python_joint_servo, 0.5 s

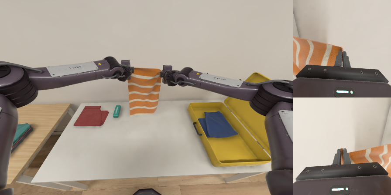R joints 97 37 -105 83 -20 -40 26, 788 -165 534, 95 0 -31, -31 0 -95, 7. L joints 109 23 -114 78 -32 -38 45, 788 88 573, 95 0 -31, 31 0 95, 3. Torso joints 938. Base. Head -3 42. Camera 142 -5 876, 74 -4 -67, -5 -100 0
right.servo_j([1.697, 0.645, -1.834, 1.445, -0.351, -0.693, 0.450])
right.gripper.move(0.007)
left.servo_j([1.898, 0.393, -1.992, 1.363, -0.558, -0.663, 0.794])
left.gripper.move(0.003)
torso.move(0.938)
base.move(0.000, 0.000, 0.000)
head.move(-0.052, 0.733)

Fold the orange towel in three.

right.servo_j([1.654, 0.573, -1.892, 1.315, -0.254, -0.646, 0.432])
left.servo_j([1.826, 0.343, -2.027, 1.248, -0.451, -0.641, 0.740])
left.gripper.move(0.000)
